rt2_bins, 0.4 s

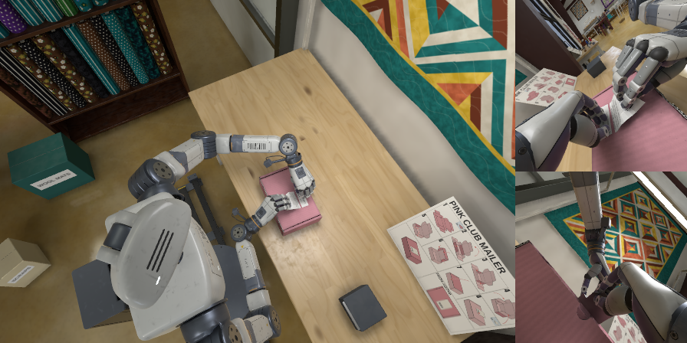R 450 107 914, 93 1 -38, 36 31 88, 0, tips 15 42 123, 21 51 125, 4 51 124, -12 46 120, -27 49 109. L 521 108 895, 1 -21 -98, -1 98 -21, 8, tips 17 -38 123, 21 -60 125, 4 -61 125, -12 -61 121, -28 -63 109. Base. Camera 210 -180 2021, 16 37 -92, 89 -45 -2

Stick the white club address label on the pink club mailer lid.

0 128 128 128 128 128 128 255 129 130 127 128 127 127 128 128 128 128 128 128 128 128 128 128 128 128 128 128 128 214 126 131 128 128 128 128 128 128 128 128 128 128 128 128 128 128 128 128
